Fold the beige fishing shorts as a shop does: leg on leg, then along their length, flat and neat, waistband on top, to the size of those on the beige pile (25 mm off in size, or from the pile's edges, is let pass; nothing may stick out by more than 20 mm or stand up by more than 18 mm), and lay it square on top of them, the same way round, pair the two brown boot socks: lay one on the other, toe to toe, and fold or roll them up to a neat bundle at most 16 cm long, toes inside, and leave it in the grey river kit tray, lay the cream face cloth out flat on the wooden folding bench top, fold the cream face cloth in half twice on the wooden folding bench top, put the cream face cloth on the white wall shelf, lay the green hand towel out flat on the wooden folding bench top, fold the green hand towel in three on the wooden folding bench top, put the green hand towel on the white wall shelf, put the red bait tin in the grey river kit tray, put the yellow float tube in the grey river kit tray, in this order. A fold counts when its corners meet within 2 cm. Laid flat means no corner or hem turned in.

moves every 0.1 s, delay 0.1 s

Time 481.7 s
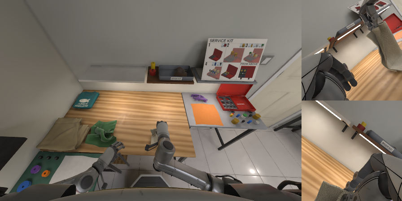C548 R515659330502592539505461592000t517541635i525555636m503555635r489551631e589641246 L450679300526585546459553426034t514475634i525424635m506424636r489424631e360602230 E500548

R502508510499500500500t506545475 L501499500500504500500
R502508510498500500500t506545475 L501499499500503500500
R502508510t506545475 L501500499500503500500
R502509510498500501500t506545475 L501500499500504500500
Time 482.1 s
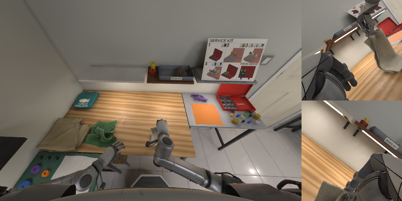C548 R515663334502593537504463593000t517541635i525555636m503555635r489551631e588641249 L450679300529585545455553428034t514475634i525424635m506424636r489424631e359601233 E500548

R502508511498500501500t506544475 L501500499500504500500
R502509511498500500500t506544475 L502500499500504500500
R501509510498500500500t506545475e500498511 L502500500500504500500
R502509510498500500500t506545475 L501500499499503500500
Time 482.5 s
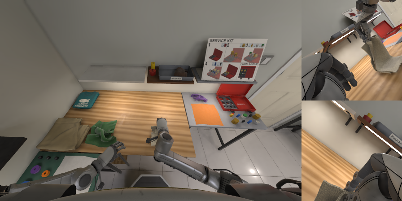C548 R515668340502594533505467594000t517541635i525555636m503555635r489551631e588641253 L451679300532584543451554432034t514475634i525424635m506424636r489424631e358599237 E500548

R502508510t506545475 L501500499499503501500
R502507507499500500500t506545475 L501499499500503500500
R501504505t506545475 L501499499
R501502502499500501500t506545475 L501499499500501500500
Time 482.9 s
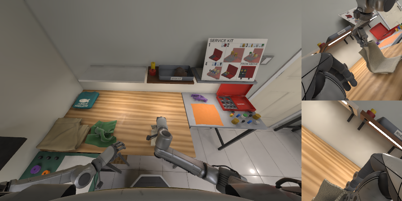C548 R516671343502595532504468595000t517541635i525555636m503555635r489551631e588640255 L451679300533585541448553433034t514475634i525424635m506424636r489424631e357598239 E500548

Rt506545475
Rt506545475
Rt506545475
Rt506545475
Rt506545475
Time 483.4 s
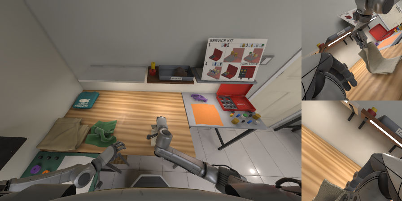C548 R516672344501595531505469595000t517541635i525555636m503555635r489551631e587640256 L451679300533585541447553433034t514475634i525424635m506424636r489424631e357598240 E500548

Rt506545475 L502499500
Rt506545475
Rt506545475 L502499499
Rt506545475
Rt506545475
Rt506545475
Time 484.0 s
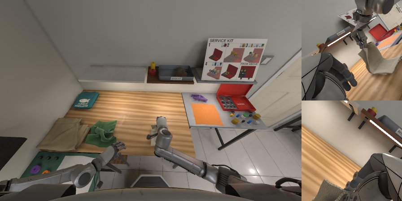C548 R516672344501595531505469595000t517541635i525555636m503555635r489551631e587640256 L451679300533585541447553433034t514475634i525424635m506424636r489424631e357598240 E500548

R501498500t506545475
R501495500t506545475
R500490501499500500500t506545475
R499487502t506545475
R499485503t506545475
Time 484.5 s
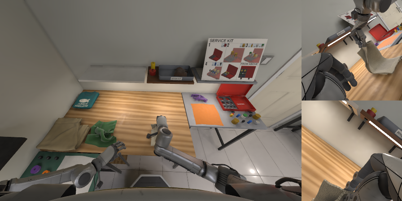C548 R516669345501595530505470595000t517541635i525555636m503555635r489551631e587640256 L451679300533585541447553433034t514475634i525424635m506424636r489424631e357598240 E500548

R499485503499500500500t506545475
R499485504t506545475
R499484504499500500500t506544475e498497512
R499485504t506544475
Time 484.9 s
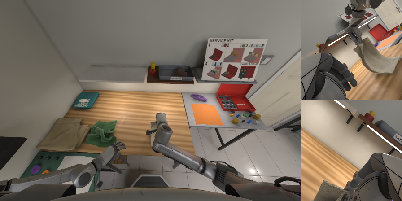C548 R515663346501596529505471596000t517541635i525555636m503555635r489551631e586640259 L451679300533585541447553433034t514475634i525424635m506424636r489424631e357598240 E500548

R499485504499500500500t506545475
R499485504t506545475
R499485505499500500500t506545475
R499486506499500500500t506545475
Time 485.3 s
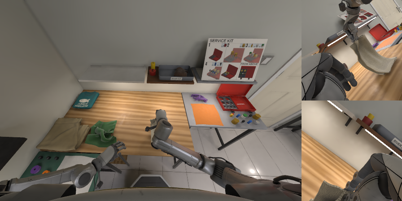C548 R514657348501596528505472596000t517541635i525555636m503555635r489551631e585639263 L451679300533585541447553433034t514475634i525424635m506424636r489424631e357598240 E500548

R499486506498500500500t506545475
R500486506t506544475
R500486506499500500500t506544475
R499486506498500500500t506544475
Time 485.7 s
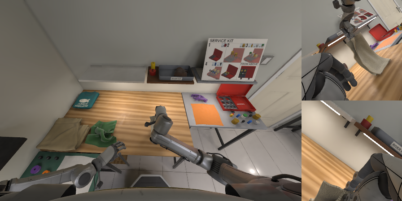C548 R513651351501597526504474596000t517541635i525555636m503555635r489551631e582638268 L451679300533585541447553433034t514475634i525424635m506424636r489424631e357598239 E500548

R499486507t506545475e495495516
R499486508498500500500t506545475
R500487508t506544475
R500487509498500500500t506544475
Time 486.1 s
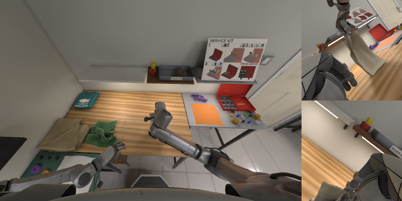C548 R513646355501597523504477597000t517541635i525555636m503555635r489551631e580637273 L451679300533585541447553433034t514475634i525424635m506424636r489424631e357598239 E500548

R501487509t506544475
R500488508499500500500t506545475
R500491506499500500500t506544475
R500494503t506544475
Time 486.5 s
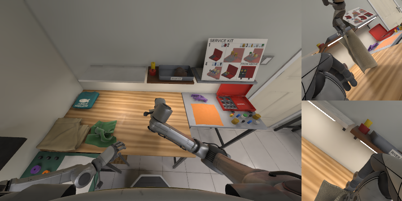C548 R512641358501598521504479598000t517541635i525555636m503555635r489551631e578635278 L451679300533585541447553433034t514475634i525424635m506424636r489424631e357598239 E500548

Rt506544475
R501499499t506544475
Rt506544475
Rt506544475
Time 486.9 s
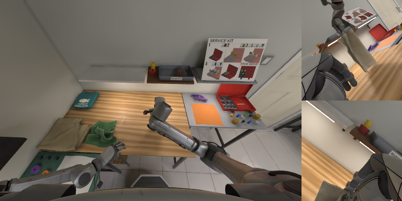C548 R512640359501598521504479598000t517541635i525555636m503555635r489551631e577634280 L451679300533585541447553433034t514475634i525424635m506424636r489424631e357598239 E500548

R501499499t506544475
Rt506544475
R501498498t506544475
Rt506544475
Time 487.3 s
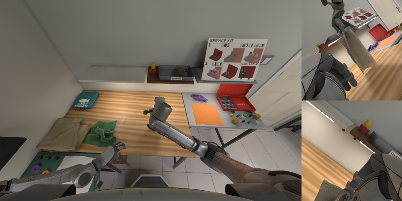C548 R512640359501598521504479598000t517541635i525555636m503555635r489551631e577634280 L451679300533585541447553433034t514475634i525424635m506424636r489424631e357598239 E500548

Rt506544475
Rt506544475
Rt506544475
Rt506544475
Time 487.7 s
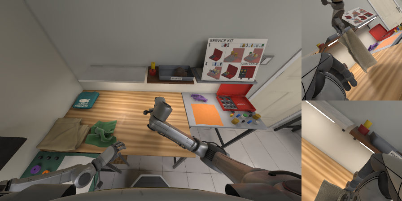C548 R512640359501598521504479598000t517541635i525555636m503555635r489551631e577634280 L451679300533585541447553433034t514475634i525424635m506424636r489424631e357598239 E500548

Rt506544475
Rt506544475
Rt506544475
Rt506544475
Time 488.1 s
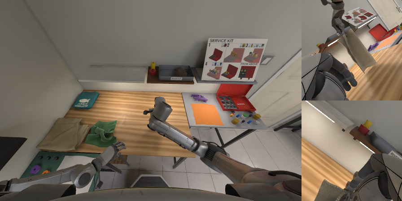C548 R512640359501598521504479598000t517541635i525555636m503555635r489551631e577634280 L451679300533585541447553433034t514475634i525424635m506424636r489424631e357598239 E500548

Rt506544475
Rt506544475
Rt506544475
R501500499t506544475
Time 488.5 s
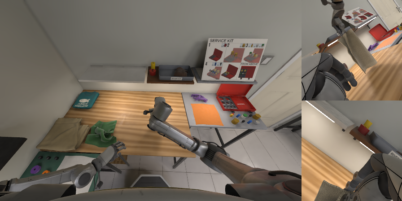C548 R512640359501598521504479598000t517541635i525555636m503555635r489551631e577634280 L451679300533585541447553433034t514475634i525424635m506424636r489424631e357598239 E500548

R501503498t506544475
R500506496501500500500t506544475
R500508494t506544475
R500510492502500500500t506544475
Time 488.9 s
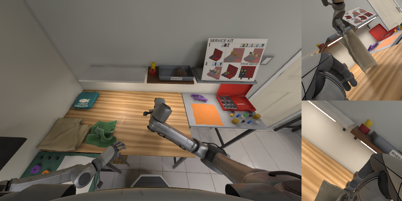C548 R512642358501598522504478597000t517541635i525555636m503555635r489551631e577635278 L451679300533585541447553433034t514475634i525424635m506424636r489424631e357598239 E500548

R500511491502500500500t506544475
R499510490502500500500t506544475
R500508489502500500500t506544475e505503492
R500507488502500500500t506544475
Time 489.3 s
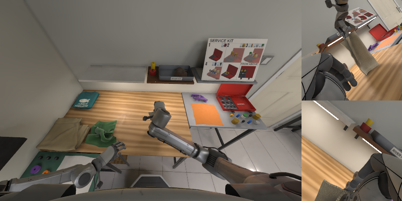C548 R511647355501597525504475597000t517541635i525555636m503555635r489551631e578637274 L451679300533585541447553433034t514475634i525424635m506424636r489424631e357598239 E500548

R500507487503500500500t506544475
R499506486t506544475
R499506486502500500500t506544475
R500506486502500500500t506544475
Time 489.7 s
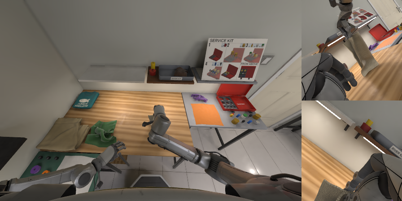C548 R511650350501596528504472596000t517541635i525555636m503555635r489551631e580638269 L451679300533585541447553433034t514475634i525424635m506424636r489424631e357598239 E500548

R500507487502500500500t506544475
R500507487503500500500t506544475
R500507487503500500500t506544475
R500508487502500500500t506544475
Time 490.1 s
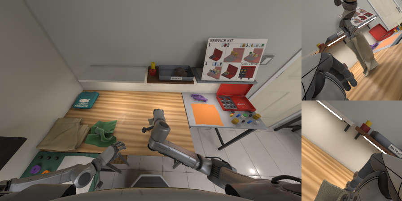C548 R510653345502595532504468595000t517541635i525555636m503555635r489551631e581640264 L451679300533585541447553433034t514475634i525424635m506424636r489424631e357598239 E500548

R500508488502500500500t506544475e505501491
R500508488503500500500t506544475
R500509488503500500500t506544475
R501509488502500500500t506544475
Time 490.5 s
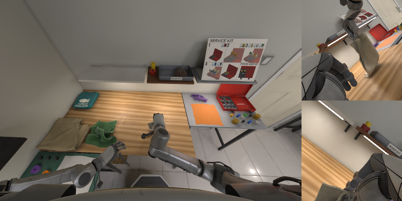C548 R510656340502593536504464593000t517541635i525555636m503555635r489551631e583641259 L451679300533585541447553433034t514475634i525424635m506424636r489424631e357598240 E500548

R501509488502500500500t506544475
R500509489503500501500t506544475
R500509489503500500500t506544475
R501509489503500500500t506544475
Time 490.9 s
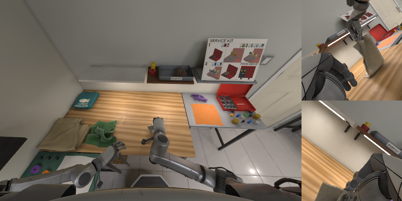C548 R509660336502592539504461592000t517541635i525555636m503555635r489551631e584642254 L451679300533585541447553433034t514475634i525424635m506424636r489424631e357598240 E500548

R500509489t506544475
R500509488502500500500t506544475
R500509488503500500500t506544475e504500493
R500509488503500500500t506544475
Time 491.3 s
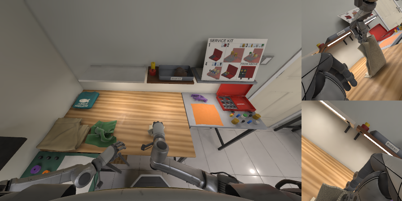C548 R509665331502590543504457590000t517541635i525555636m503555635r489551631e586642249 L451679300533585541447553433034t514475634i525424635m506424636r489424631e357598240 E500548

R500509489503500500500t506544475
R500509489t506544475
R500510489502500500500t506544475
R501509489503500500500t506544475
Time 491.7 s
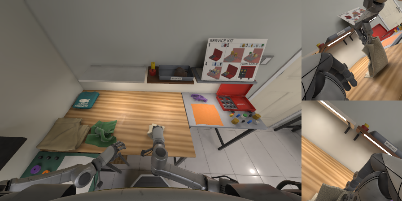C548 R509668327502589545504454589000t517541635i525555636m503555635r489551631e586642246 L451679300533585541447553433034t514475634i525424635m506424636r489424631e357598240 E500548

R501509489503500500500t506544475
R501509489502499500500t506544475
R500510489502500500500t506544475
R500510489503500500500t506544475
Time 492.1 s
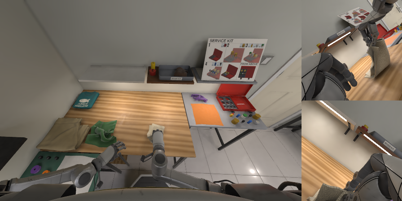C548 R509673323502587549504451587000t517541635i525555636m503555635r489551631e587642242 L451679300533585541447553433034t514475634i525424635m506424636r489424631e357598240 E500548

R500509489t506544475
R501510489502500500500t506544475
R501510489503500500500t506544475
R501510489503500500500t506544475e502500498
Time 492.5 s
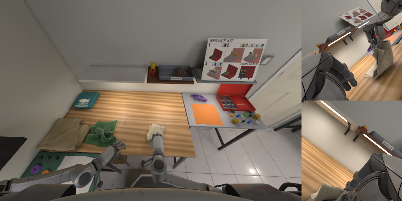C548 R508677319503585552504448585000t517541635i525555636m503555635r489551631e588642239 L451679300533585541447553433034t514475634i525424635m506424636r489424631e357598240 E500548

R501509490502500500500t506544475
R501509491502500500500t506544475
R500507492t506544475
R500505494501500500500t506544475
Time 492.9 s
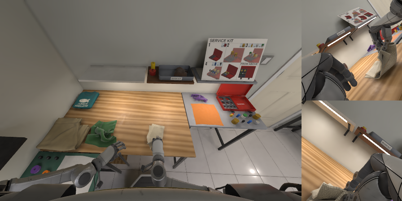C548 R508681315503583555504445583000t517541635i525555636m503555635r489551631e588642237 L451679300533585541447553433034t514475634i525424635m506424636r489424631e357598240 E500548

R501502497t506544475
Rt506544475
R501500499t506544475
Rt506544475
Rt506544475
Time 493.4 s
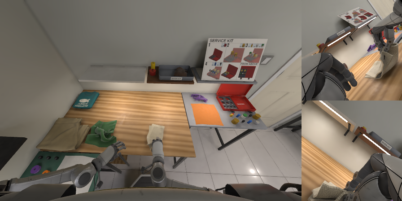C548 R508682314503583555504444583000t517541635i525555636m503555635r489551631e588642237 L451679300533585541447553433034t514475634i525424635m506424636r489424631e357598240 E500548

R501499499t506544475
R501500498501500500500t506544475
R501501497t506544475
R501503495502500500500t506544475
R501505494t506544475
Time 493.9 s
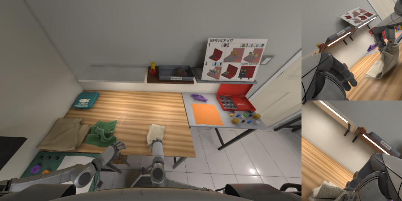C548 R508683314503583556504444583000t517541635i525555636m503555635r489551631e588642236 L451679300533585541447553433034t514475634i525424635m506424636r489424631e357598240 E500548

R501506493502500501500t506544475
R501506492502500501500t506544475
R501506492502500500500t506544475
R501506493502500500500t506544475
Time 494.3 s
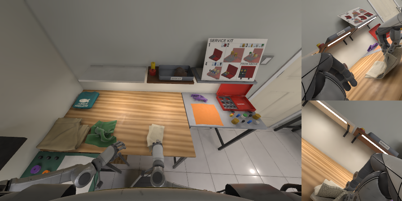C548 R508685311502581559504441581000t517541635i525555636m503555635r489551631e588642235 L451679300533585541447553433034t514475634i525424635m506424636r489424631e357598240 E500548

R501506493503500500500t506544475
R501506493t506544475
R501506492502500500500t506544475
R501506492502500500500t506544475
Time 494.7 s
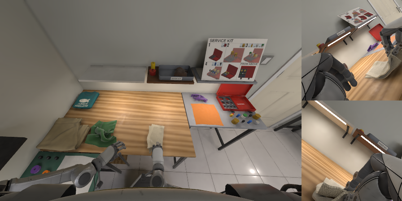C548 R508688309502579561504439579000t517541635i525555636m503555635r489551631e588642234 L451679300533585541447553433034t514475634i525424635m506424636r489424631e357598240 E500548

R501506493502500500500t506544475
R502506493502500500500t506544475
R502506493502500500500t506544475
R502507493502500500500t506544475
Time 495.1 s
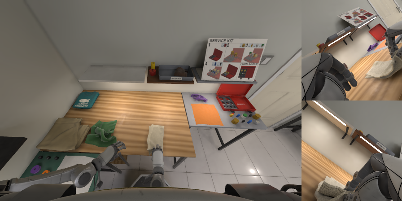C548 R509691306503577564504436577000t517541635i525555636m503555635r489551631e587643232 L451679300533585541447553433034t514475634i525424635m506424636r489424631e357598240 E500548

R501506493502500500500t506544475
R501506492502500500500t506544475
R501506492502500500500t506544475
R502506493502500500500t506544475
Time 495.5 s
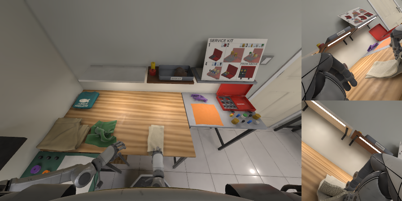C548 R509694303503575566504434575000t517541635i525555636m503555635r489551631e586643232 L451679300533585541447553433034t514475634i525424635m506424636r489424631e357598240 E500548

R502506493502500500500t506544475
R501506492502500500500t506544475
R501506492502500500500t506544475
R502506493t506544475
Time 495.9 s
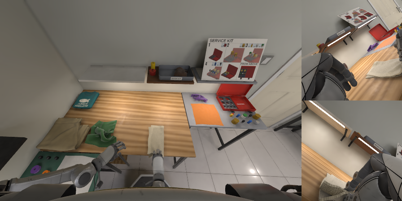C548 R509696300503573568503432573000t517541635i525555636m503555635r489551631e585643231 L451679300533585541447553433034t514475634i525424635m506424636r489424631e357598240 E500548

R502506493502500500500t506544475
R502506493502500500500t506544475
R502506493502500500500t506544475
R502506492502500500500t506544475
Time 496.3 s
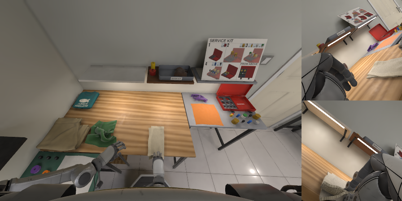C548 R509699298503571570503430571000t517541635i525555636m503555635r489551631e584643230 L451679300533585541447553433034t514475634i525424635m506424636r489424631e357598240 E500548

R501505493t506544475
R501504495501500500500t506544475
R501502497t506544475
Rt506544475
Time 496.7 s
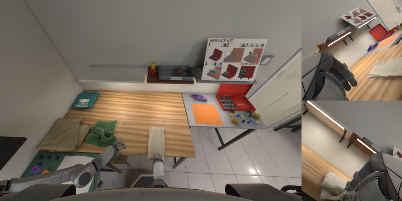C548 R510701296503570572503428570000t517541635i525555636m503555635r489551631e583644229 L451679300533585541447553433034t514475634i525424635m506424636r489424631e357598240 E500548

Rt506544475
Rt506544475
Rt506544475 Lt500501500i500499500m500499500r500499500
Rt504536481i494479490m502490494r500504501 L504499503499500501500t499504500i500495500m500496500r500495500
R501500499501500500500t501512493i498499497m503505499r499514501 L509500508498498502500t499507500i500492500m500492500r500492500
Rt498488499i501519499m503519500r500523501 L512500511497497502500t498510500i500490500m500490500r500490500
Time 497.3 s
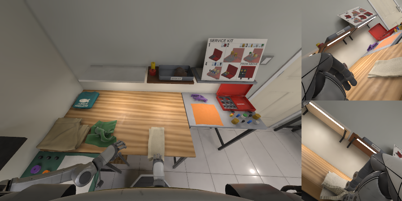C548 R510701296503569572503428569000t517541634i526556636m504557635r489556632e583644229 L453679302532586540447551432042t514478634i525420635m506420636r489419631e358600239 E500548

R501500499t497481500i501522500m502516500r500520500 L513500511497497502500t499509500i500492500m500491500r500492500
R501500498t496478501i499522499m502520500r500510499 L512500512497497503500i500495500m500495500r500495500
Rt498488501i498510500m501510501r500508499 L512501512497497503500
R500500498501500500500t500497500i499502499m500505500 L512500512497497502500
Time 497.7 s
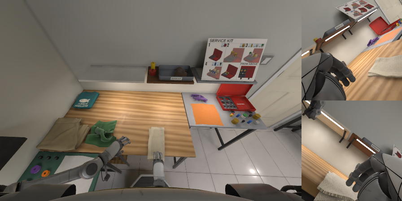C548 R510701295503569572503428569040t514523634i525579635m507577635r489574632e582644229 L457680307528589537448546428059t512487634i525412635m506411636r489411631e362605237 E500548

Rt500501500i500498500r500504500 L513500512498496502500
R501501499t500502500 L513500512498496503500
Rm500499500 L513500512497497503500
R501500496 L513501511497497503500
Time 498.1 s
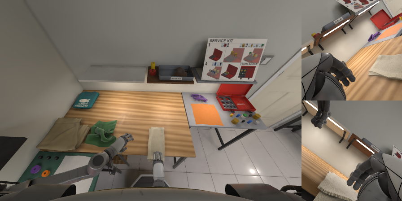C548 R510702295503569573503427568041t514522634i525579635m506579635r489579631e582644229 L462681312523591534451541424059t512487634i525412635m506411636r489411631e366611240 E500548

R500500493501500500500 L512500511497497503500
R500500490 L512500511497497502500
R500500490 L512500512497497502500
R500500490501500500500 L515501513497498503500
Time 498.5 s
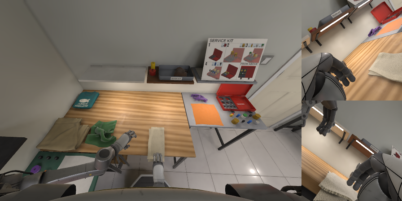C548 R509702292503568573503427568040t514523634i525579635m506579635r489579631e581644228 L466682317519593530453536420059t512487634i525412635m506411636r489411631e369614248 E500548

R500500490 L518502515
R500500490 L520502517498500502500e515506529
R500500491 L520502518497501502500
R501497495 L520502518497501502500
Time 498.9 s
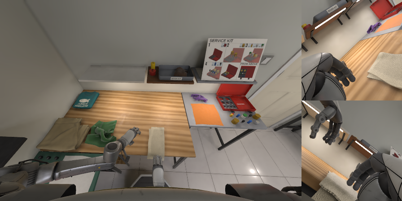C548 R509702289503567574503426567040t514523634i525579635m506579635r489579631e581644226 L474683325516595527452531418059t512487634i525412635m506411636r489411631e375617258 E500548

R501492499499498500500e509498504 L520502517497501502500
R501489502498497500500 L520502517498501502500
R501488503498497500500 L520502518498501502500
R502488503498497500500 L520502517497501501500
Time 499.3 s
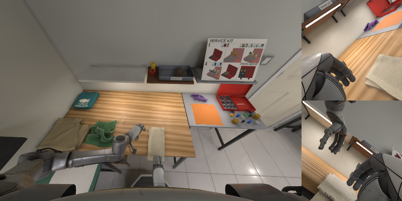C548 R509699289501569572501428569040t514523634i525579635m506579635r489579631e584643226 L482685332514596523450527417059t512487634i525412635m506411636r489411631e382619270 E500548

R501488503498497500500 L520502517497501501500
R501488503498497500500 L520502517498500502500
R501488503498497501500 L519502518498500502500e520499526
R502491506498497500500 L519503515498501501500
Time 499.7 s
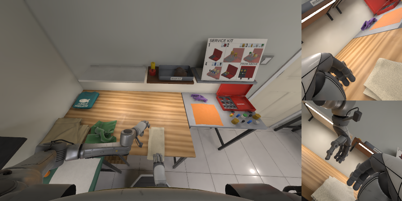C548 R509694290498572570498430572040t514523634i525579635m506579635r489579631e589642227 L490686340512598519449522417059t512487634i525412635m506411636r489411631e390620279 E500548

R501496511498497500500 L520504512
R501499514497497500500 L521505510500501500500
R501499514497497500500 L520504510
R501499513497497500500 L520504510501501500500
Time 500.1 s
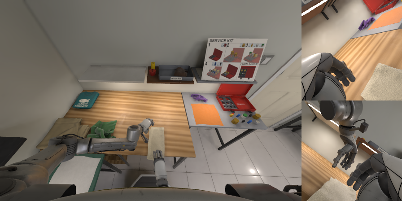C548 R509693295495575566495433574040t514523634i525579635m506579635r489579631e593640230 L498689345511598517448521417059t512487634i525412635m506411636r489411631e398621286 E500548

R500498513498497500500 L520505510500502500500
R500498514497497500500 L520505510e521501512
R501498514497496499500 L520505510501501500500e521501511
R501498514497496499500 L520505509501501500500
